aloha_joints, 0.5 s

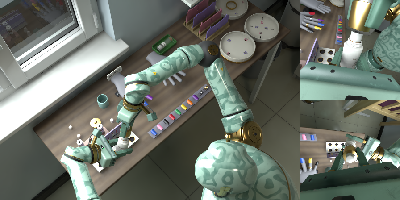R joints -33 135 79 104 -83 89 -141, 552 -130 974, 12 39 -91, 10 91 40, 38. L joints 127 -1 -121 53 -26 98 -120, 551 -105 884, -61 -63 -48, -77 61 17, 41. Torso joints 103. Base. Camera 247 329 2164, 20 -44 -88, -94 -34 -4
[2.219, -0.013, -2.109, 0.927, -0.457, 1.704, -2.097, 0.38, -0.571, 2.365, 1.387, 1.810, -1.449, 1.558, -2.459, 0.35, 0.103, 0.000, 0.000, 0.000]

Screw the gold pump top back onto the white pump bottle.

[2.219, -0.011, -2.109, 0.929, -0.456, 1.702, -2.097, 0.28, -0.587, 2.366, 1.383, 1.827, -1.452, 1.525, -2.436, 0.26, 0.103, 0.000, 0.000, 0.000]
